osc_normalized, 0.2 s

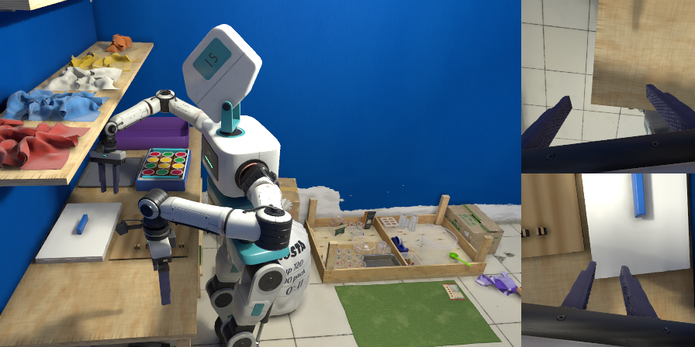R 486 -310 106, 9 17 -98, 87 -49 -1, 42. L 380 350 162, 0 0 -100, 0 -100 0, 128. Base. Camera 462 1201 956, -35 -81 -47, -93 37 5

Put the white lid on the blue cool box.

[0.206, 0.214, 0.000, -0.079, 0.031, 0.108, 0.35, 0.000, 0.000, 0.000, 0.000, 0.000, 0.000, -1.00, 0.000, 0.000, 0.000]
